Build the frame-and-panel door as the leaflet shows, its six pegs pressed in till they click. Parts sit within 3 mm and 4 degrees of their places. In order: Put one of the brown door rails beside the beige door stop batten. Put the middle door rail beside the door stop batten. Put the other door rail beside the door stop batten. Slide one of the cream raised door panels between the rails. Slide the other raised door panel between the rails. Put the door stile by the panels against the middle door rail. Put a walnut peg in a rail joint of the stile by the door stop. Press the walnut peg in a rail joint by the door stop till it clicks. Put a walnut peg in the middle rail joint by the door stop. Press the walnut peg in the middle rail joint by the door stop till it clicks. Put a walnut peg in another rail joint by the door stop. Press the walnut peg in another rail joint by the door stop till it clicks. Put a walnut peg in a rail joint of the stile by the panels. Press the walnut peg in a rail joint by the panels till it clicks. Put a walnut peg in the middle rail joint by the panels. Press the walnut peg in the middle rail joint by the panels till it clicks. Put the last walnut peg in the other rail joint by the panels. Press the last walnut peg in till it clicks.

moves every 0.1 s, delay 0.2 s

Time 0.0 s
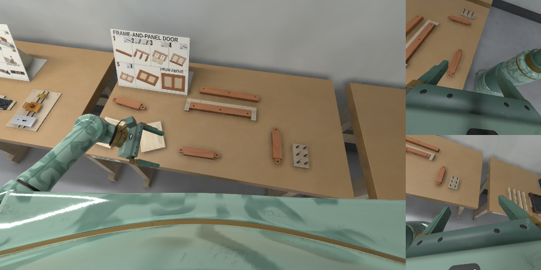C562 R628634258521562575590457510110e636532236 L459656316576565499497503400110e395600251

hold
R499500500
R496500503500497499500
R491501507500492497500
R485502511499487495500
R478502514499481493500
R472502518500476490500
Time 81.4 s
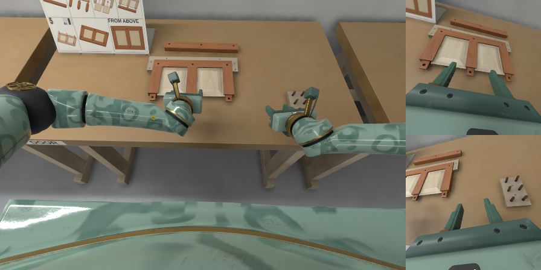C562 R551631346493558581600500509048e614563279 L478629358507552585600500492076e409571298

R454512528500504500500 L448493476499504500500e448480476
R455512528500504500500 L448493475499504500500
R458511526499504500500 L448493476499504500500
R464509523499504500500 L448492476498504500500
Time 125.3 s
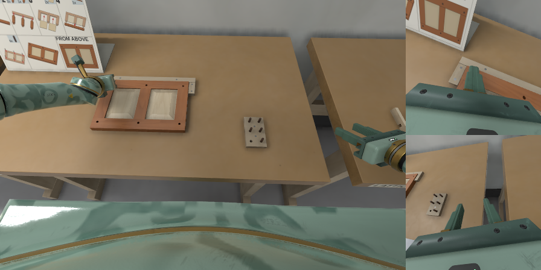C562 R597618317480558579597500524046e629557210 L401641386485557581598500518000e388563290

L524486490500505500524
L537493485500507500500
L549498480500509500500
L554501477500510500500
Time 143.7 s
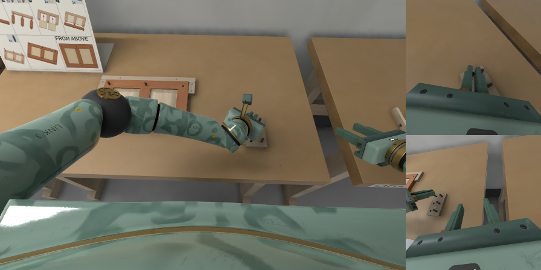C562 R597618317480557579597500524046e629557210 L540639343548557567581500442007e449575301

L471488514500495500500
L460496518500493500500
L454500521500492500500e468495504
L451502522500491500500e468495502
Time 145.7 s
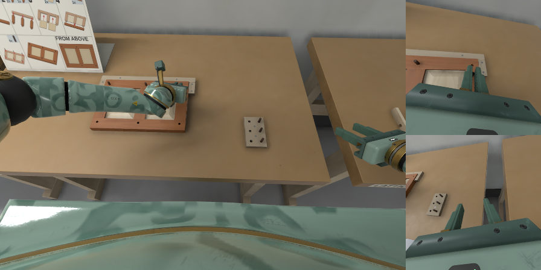C562 R597618317480558579597500524046e629557210 L474636373518557580598500478007e409567301

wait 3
L503502509
L505504519
L506505523
L506505522
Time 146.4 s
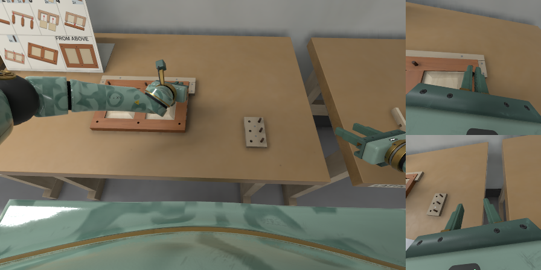C562 R597618317480557579597500524046e629557210 L475637377518557580598500478007e412568302

L504504516
L502503511
L501504505
L500504501
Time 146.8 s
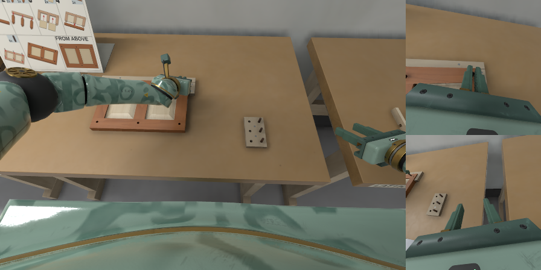C562 R597618317480558579597500524046e629557210 L477639384518557580598500478007e419568303

L500504499
L500503500
L500504500
L500504500
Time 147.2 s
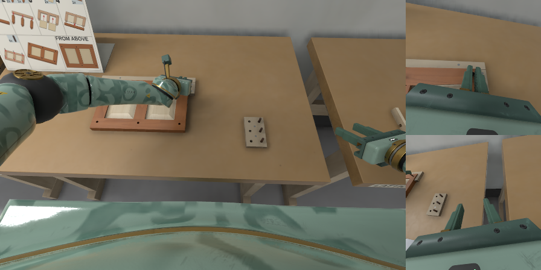C562 R597618317480557579597500524046e629557210 L477641385518557580598500478007e420569303

hold
hold
hold
L500503499
L500507499
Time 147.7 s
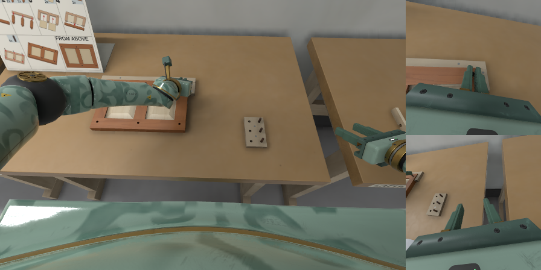C562 R597618317480558579597500524046e629557210 L477642385518557580598500478007e420570303

L500508500
L500505500500500500510
hold
hold
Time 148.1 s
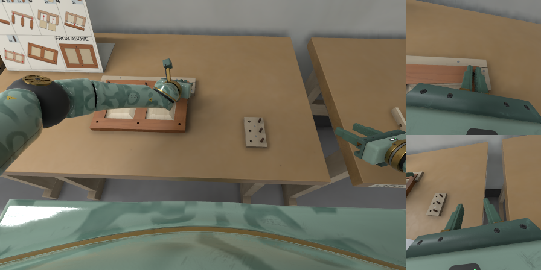C562 R597618317480558579597500524046e629557210 L477645385518557580598500478014e422572302

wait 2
L500494499
L499489498
L499488498
L499492498
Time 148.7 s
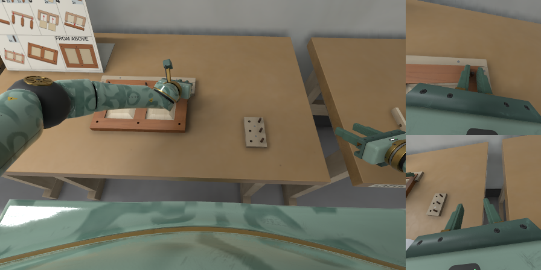C562 R597618317480558579597500524046e629557210 L477644384518557580598500478017e420571302

L500495498
hold
hold
L500500500500500500483
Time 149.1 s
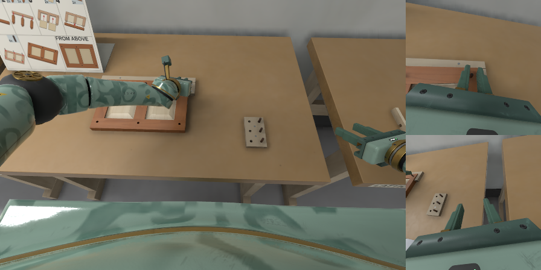C562 R597618317480557579597500524046e629557210 L477641384518557580598500478017e419569303

hold
hold
hold
hold
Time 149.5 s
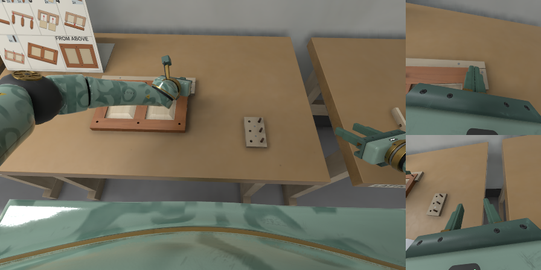C562 R597618317480558579597500524046e629557210 L477641384518557580598500478000e419570303

L499503500
L499506500
L500509499
L500510498
L499513496
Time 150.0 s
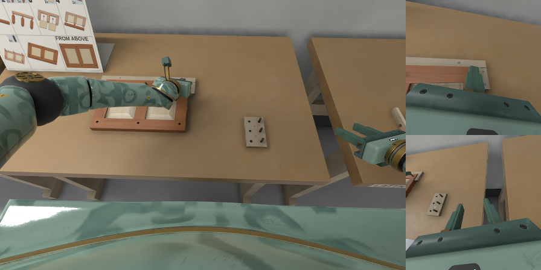C562 R597618317480557579597500524046e629557210 L476642384518556581598500478000e420571303

L499515497
hold
L499514498
L498505499
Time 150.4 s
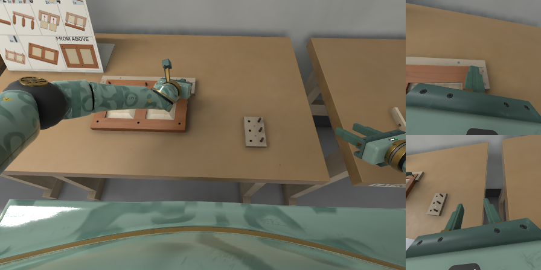C562 R597618317480557579597500524046e629557211 L477643385518554582598500478000e420572303

L498497500
L499495502e500489506
hold
hold
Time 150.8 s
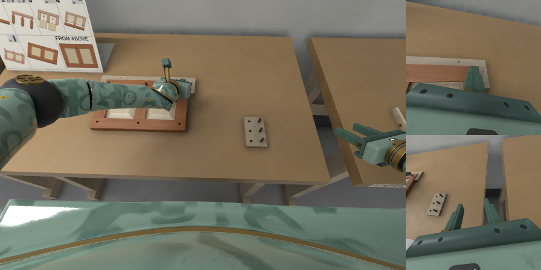C562 R597618317480558579597500524046e629557210 L476642384518556581598500478000e419570302

hold
L502488498
L507478494499501500500
L514479487499503500500
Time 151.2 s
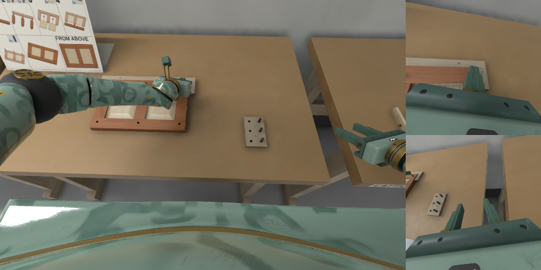C562 R597618317480558579597500524046e629557210 L477640383518557580598500478000e419568303

L523487479500505500524
L533495471499507500500
L541499465499509501500
L544502461499510501500
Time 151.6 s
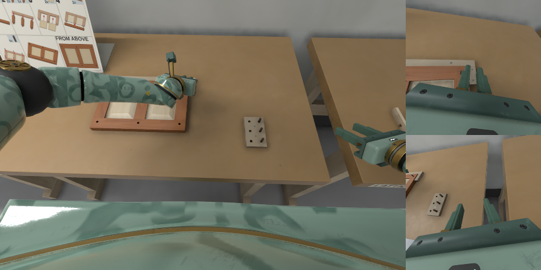C562 R597618317480557579597500524046e629557210 L486634376523558578596500472024e418565304

L545503459499510500500
L544503460499509500500
L544502461499509500500
L544502461499510500500
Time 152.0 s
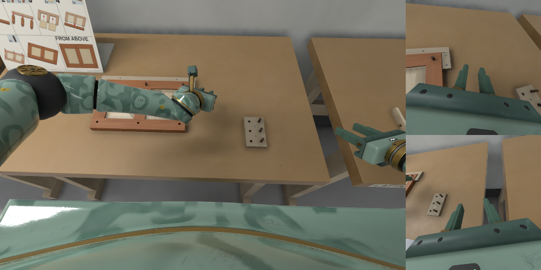C562 R597618317480557579597500524046e629557210 L504635359533559574591500459024e424569304

L544502460499510500500e526505500
L544502460499510501500e528505499
L545502460499510501500e530507497
L544503460499510501500e530508495
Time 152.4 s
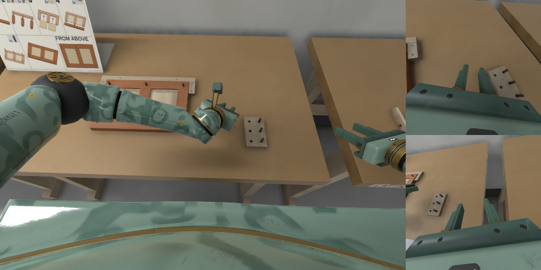C562 R597618317480558579597500524046e629557210 L523636343543560568584500446024e434572304

L543502461499509500500e531507494
L539501465499508500500
L532501471499507500500
L521501481499505500500
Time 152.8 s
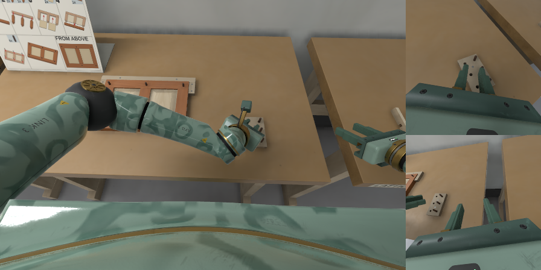C562 R597618317480558579597500524046e629557210 L541637327550561561577500436024e447575301

L510500490500503500500
L503500497
hold
hold
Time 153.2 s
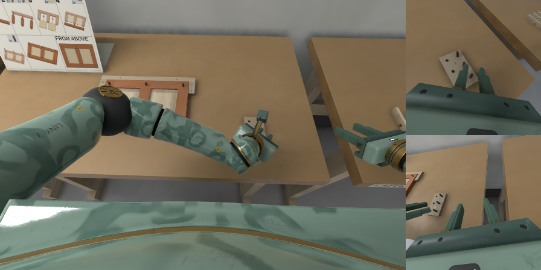C562 R597618317480558579597500524046e629557210 L547637322553562558573500432024e452576300

hold
L502508501
L504516503
L504519503
L502517502
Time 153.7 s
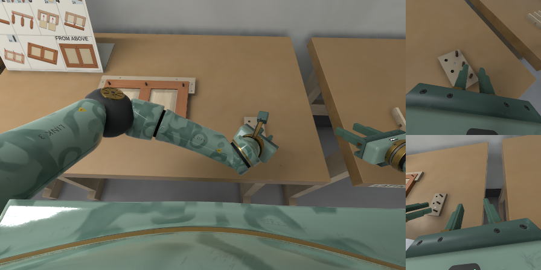C562 R597618317480558579597500524046e629557210 L548640323553562558573500432024e453577299

L501510500
hold
L499500499
L499500499499500500476
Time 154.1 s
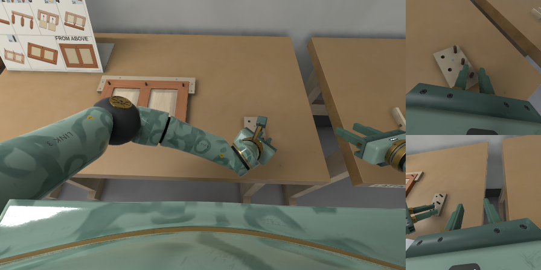C562 R597618317480557579597500524046e629557210 L549645323553562558573500432024e455579297

hold
L500499500500500500500
hold
hold
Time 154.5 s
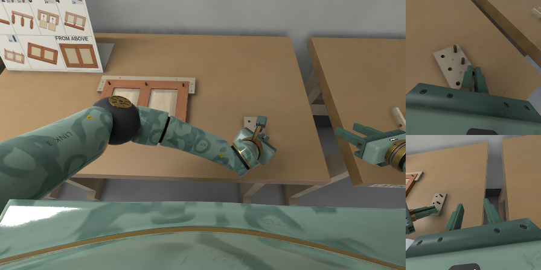C562 R597618317480558579597500524046e629557210 L548645323553562558573500432007e455579297

hold
L500491500
L500481500
L498476500
L495476500500499500500
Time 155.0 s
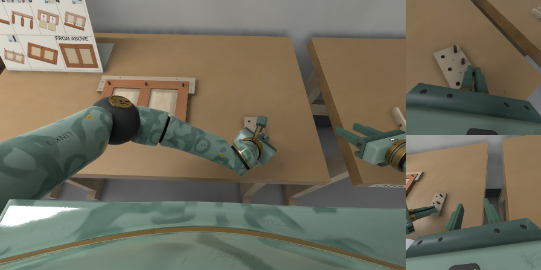C562 R597618317480557579597500524046e629557210 L548643323553562558573500432007e454577298

L482481501500496500500
L468488502500493500500
L453495503500491500500
L444499504500489500500
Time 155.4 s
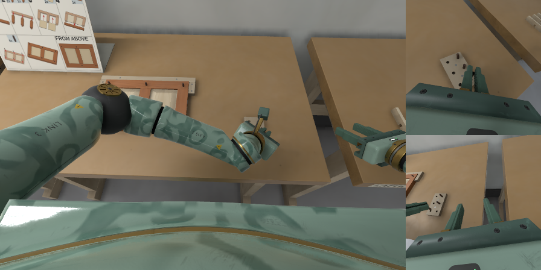C562 R597618317480557579597500524046e629557210 L543634323551562559576500435007e447575301

L441501504500488500500e456505497
L440502503501487500500e456504494
L440502503501487500500
L440502503500488500500
